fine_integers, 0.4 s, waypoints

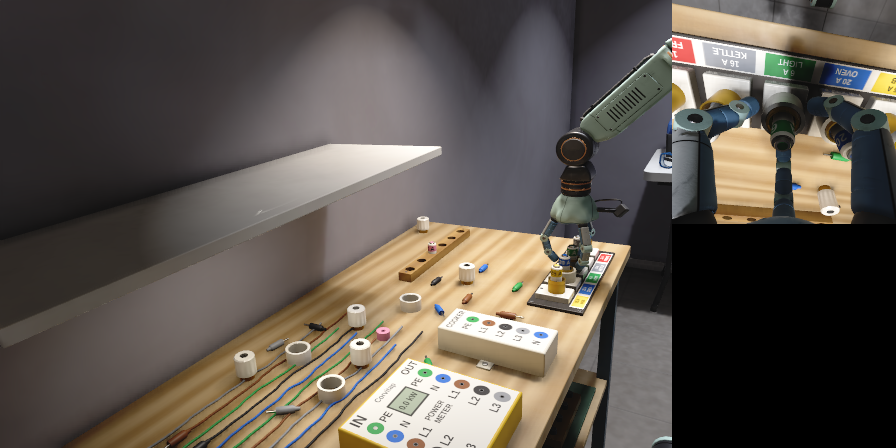R 344 -12 51, 0 -1 -100, 37 93 -1, 54, tips 0 -36 146, 30 17 146, -30 17 146. Base. Camera 114 1143 514, 58 -76 -30, -81 -58 -9
34437,-1245,5065,5851,30829,-123,5436,0,-3605,14621,3029,1738,14606,-3020,1684,14598,0,0,0

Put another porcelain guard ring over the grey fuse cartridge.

34387,-1237,16032,6934,30631,24,5686,0,-3659,14619,3117,1782,14704,-3110,1836,14697,8,-8,1
